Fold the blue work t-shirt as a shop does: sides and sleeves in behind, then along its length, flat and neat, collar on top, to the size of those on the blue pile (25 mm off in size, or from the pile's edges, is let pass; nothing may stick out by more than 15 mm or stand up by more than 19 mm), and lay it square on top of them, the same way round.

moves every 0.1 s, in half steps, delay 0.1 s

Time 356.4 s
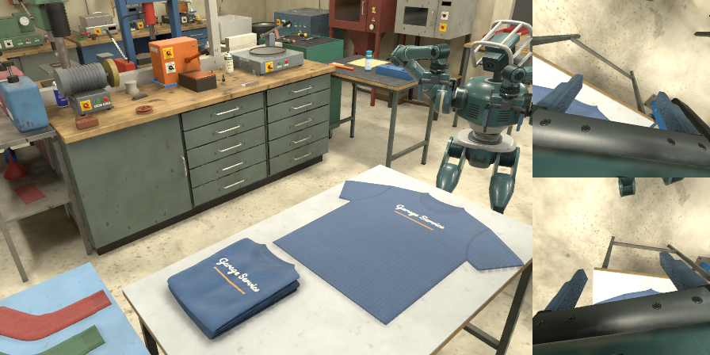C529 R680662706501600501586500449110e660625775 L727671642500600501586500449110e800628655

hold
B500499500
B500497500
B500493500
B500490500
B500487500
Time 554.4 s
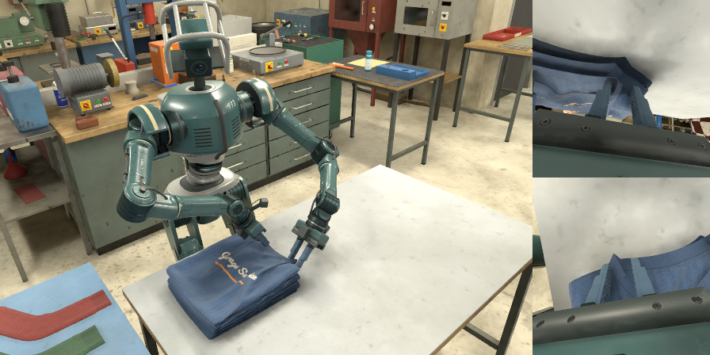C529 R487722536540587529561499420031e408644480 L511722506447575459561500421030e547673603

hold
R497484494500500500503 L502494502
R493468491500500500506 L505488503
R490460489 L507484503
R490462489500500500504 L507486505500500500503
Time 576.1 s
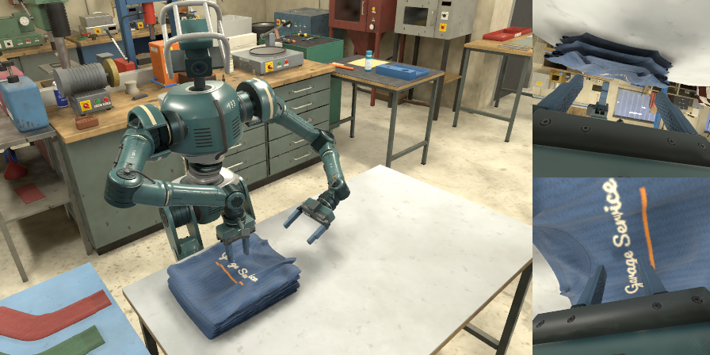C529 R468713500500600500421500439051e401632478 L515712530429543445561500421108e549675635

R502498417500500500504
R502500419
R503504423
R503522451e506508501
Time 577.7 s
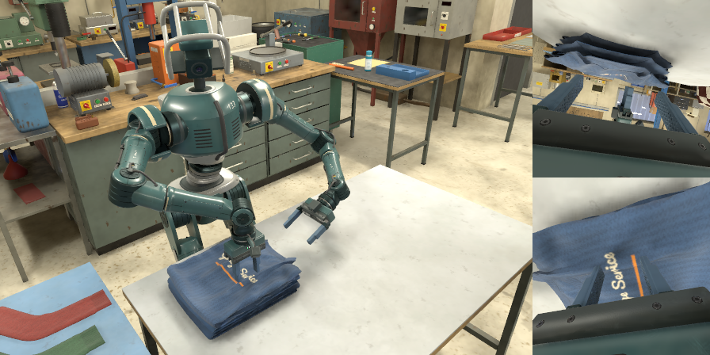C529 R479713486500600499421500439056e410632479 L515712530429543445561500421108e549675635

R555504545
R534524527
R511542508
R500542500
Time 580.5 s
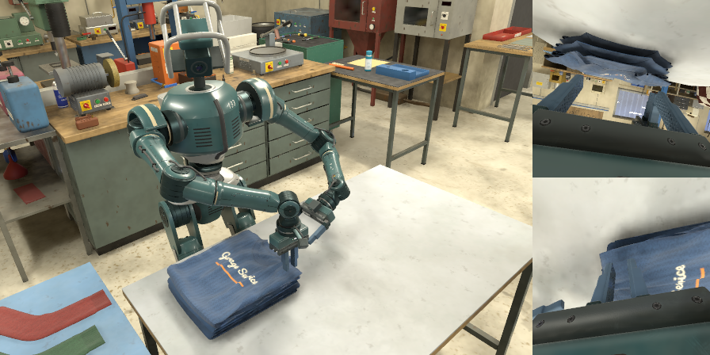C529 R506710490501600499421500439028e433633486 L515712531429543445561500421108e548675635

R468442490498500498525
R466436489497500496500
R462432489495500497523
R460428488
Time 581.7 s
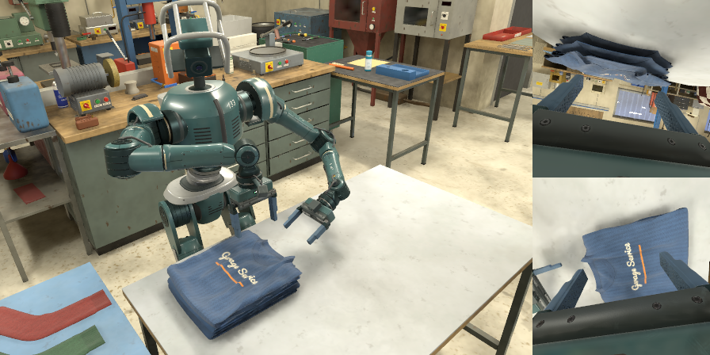C529 R483669483507599491420500439110e405611479 L515712531429543445561500421108e548675635

R496494499
hold
hold
R482504503498500498500
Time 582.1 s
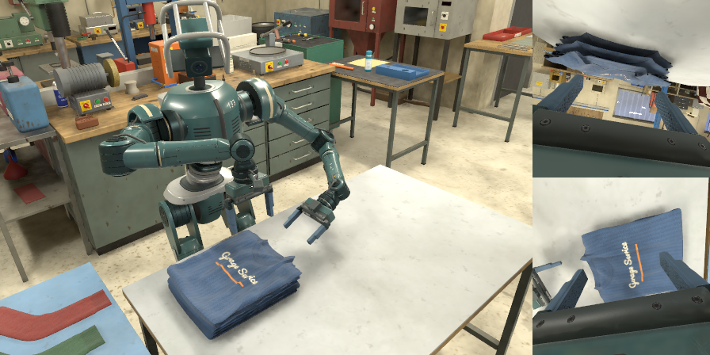C529 R482667482507599491420500439110e404611479 L515712531429543445561500421108e548675635

R460510506496500499500
R442514506495500497500
R432516508493500495500
R426516509493500495500
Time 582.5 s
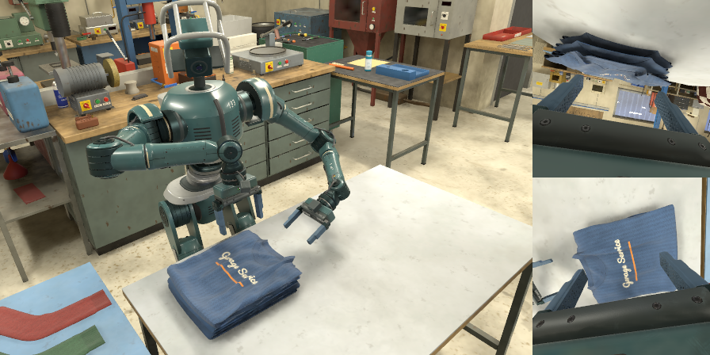C529 R471670484510599487421500439110e392612479 L515712530429543445561500421108e548675635

R426516509493500495500
R428518508493500495500
R430518508493500495500
R440514507495500497500
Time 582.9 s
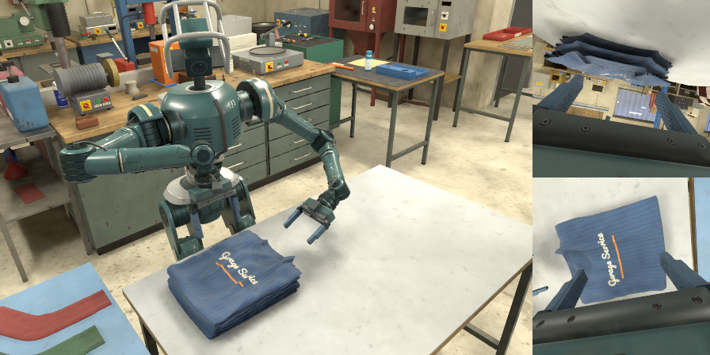C529 R455673486514597482421500439110e374616482 L515712531429543445561500421108e548675635

R453510507498500498500
R474506504498500500500
hold
R500502500500500500500
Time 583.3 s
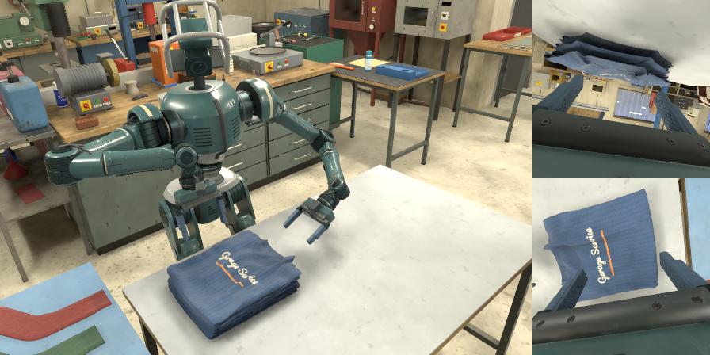C529 R449675487515597480421500439110e367618484 L515712531429543445561500421108e548675635

hold
hold
R502492498e502488502 L507490507503500495500
R505484493 L514478514507500491500
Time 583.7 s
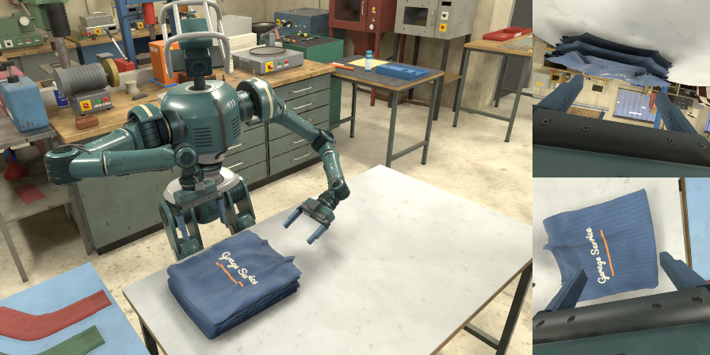C529 R449674487515597480421500439110e367617484 L515711531429544445561500421108e549674635

R509476491 L519470521510500486500
R508474489 L522466525512500486500
R510472486 L526462527514500484500
R510468486 L528458528514500482500
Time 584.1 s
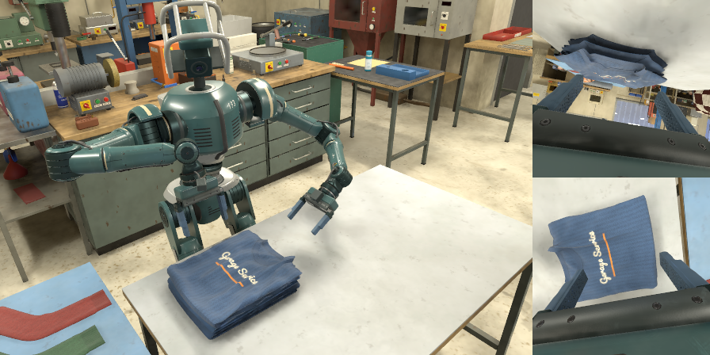C529 R451669485515597480421500439110e369615484 L520704536435556449561500421108e554665639

R510468486 L531456530516500482500
R510468486 L531456530516500482500
R510468486 L528456528516500482500
R512468486 L528456528514500482500
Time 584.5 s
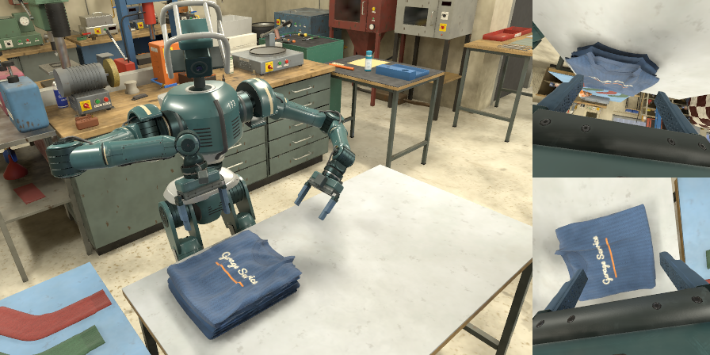C529 R453662482515597480421500439110e370612484 L527694542444570456562500421108e558656642

R510470488 L526460527514502484500
R508474489 L524464525512500484500
R508478489 L521470521510500486500
R507482493 L519474517508500489500
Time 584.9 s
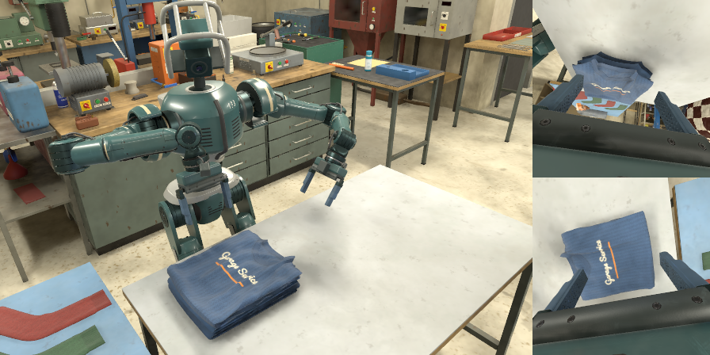C529 R455656479515597480420500439110e373610483 L532686548453580463561500421108e560649643

R504490497 L509486509
hold
hold
L500500500502500500500
hold
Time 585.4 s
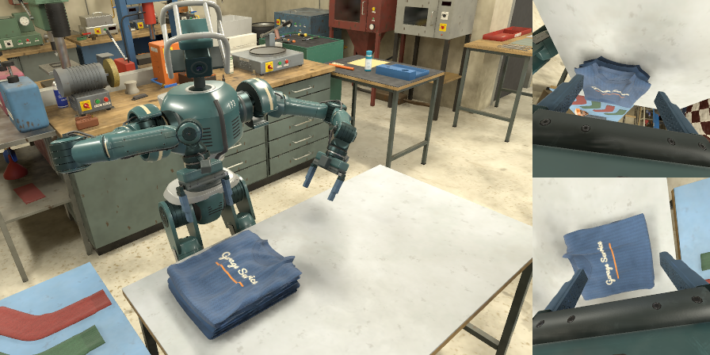C529 R455655479515597480421500439110e373610483 L533684549455582465561500421108e560648643

hold
hold
hold
hold
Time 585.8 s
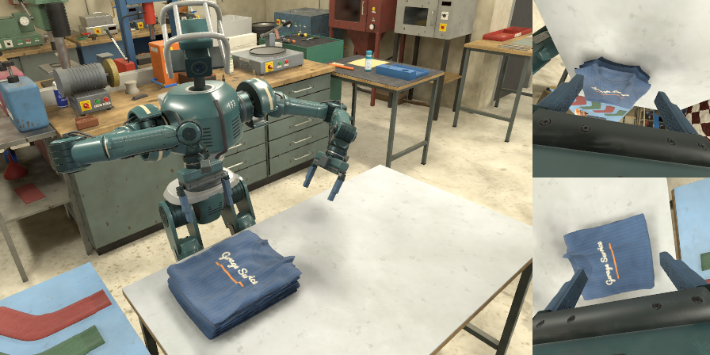C529 R455655479515597480421500439110e373610483 L533684549455582465561500421108e560648643

hold
hold
hold
hold
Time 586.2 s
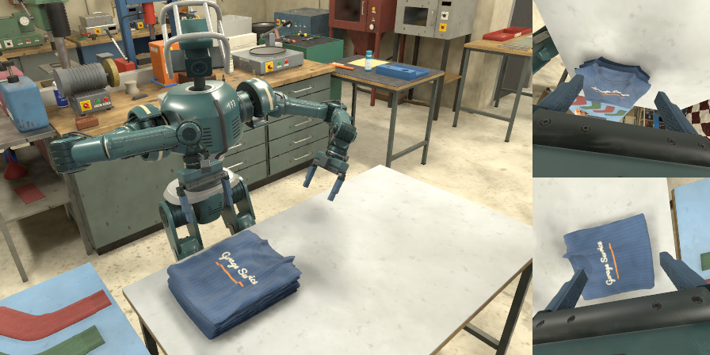C529 R455655479515597480421500439110e373610483 L533684549455582465561500421108e560648643

done
